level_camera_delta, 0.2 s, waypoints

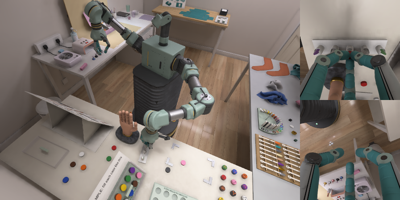R -293 522 909, 1 100 0, -99 1 -15, 28, tips 0 -22 147, 19 11 147, -19 11 146. L 31 784 393, -7 100 2, 26 4 -97, 2, tips 0 9 146, 8 -4 146, -8 -4 147. Base. Camera 844, 4 73 68, 100 -6 0

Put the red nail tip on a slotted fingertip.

R500500500500500500501i500500500m500500500 L500488500500500500499t500500500i499500500m501501500 B500500500
